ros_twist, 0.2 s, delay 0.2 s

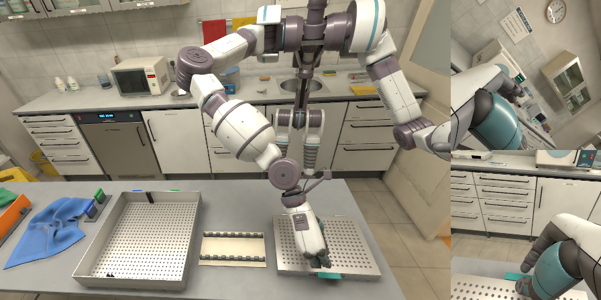R 803 25 100, -2 46 -89, 100 -2 -3, 3, tips 21 40 153, 24 73 157, 9 54 85. L 761 230 410, 23 -97 1, -97 -23 -12, 119, tips 21 14 152, 30 -130 154, 6 -130 154. Base. Camera 1140 -126 703, -77 -22 -60, -22 97 -8

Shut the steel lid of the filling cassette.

right_twist: {linear: {x: -0.081, y: -0.067, z: 0.107}, angular: {x: 0.01, y: 0.02, z: -0.02}}
right_gripper: {position: 0.035}
right_thumb: {thumb_x: 0.000, thumb_y: 0.000, thumb_z: 0.000}
right_index: {index_x: 0.000, index_y: 0.000, index_z: 0.000}
right_middle: {middle_x: 0.000, middle_y: -0.002, middle_z: 0.013}
left_twist: {linear: {x: 0.000, y: 0.000, z: 0.000}, angular: {x: 0.00, y: 0.00, z: 0.00}}
left_gripper: {position: 0.119}
left_thumb: {thumb_x: 0.000, thumb_y: 0.000, thumb_z: 0.000}
left_index: {index_x: 0.000, index_y: 0.000, index_z: 0.000}
left_middle: {middle_x: 0.000, middle_y: 0.000, middle_z: 0.000}
cmd_vel: {linear: {x: 0.000, y: 0.000}, angular: {z: 0.00}}
